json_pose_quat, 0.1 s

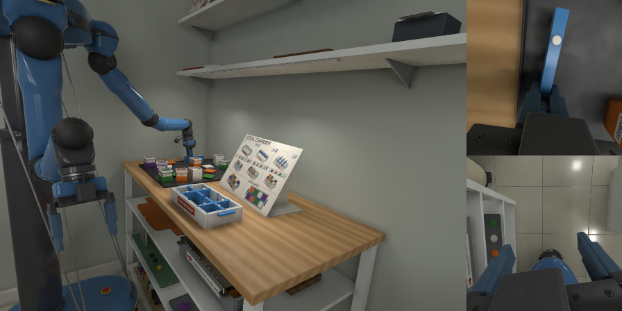R 309 -488 926, 20 -24 -95, -76 -65 0, 94. L 434 709 841, 13 6 -99, 45 -89 0, 15. Base. Camera 563 -1026 1232, 9 97 -20, 99 -8 6
{"right": {"position": [0.309, -0.488, 0.926], "rotation": [0.067, 0.896, -0.416, 0.141], "gripper": 0.094}, "left": {"position": [0.434, 0.709, 0.841], "rotation": [0.017, -0.971, -0.229, -0.069], "gripper": 0.015}, "base": [0.000, 0.000, 0.000]}

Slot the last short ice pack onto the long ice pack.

{"right": {"position": [0.309, -0.488, 0.925]}, "left": {"gripper": 0.000}}
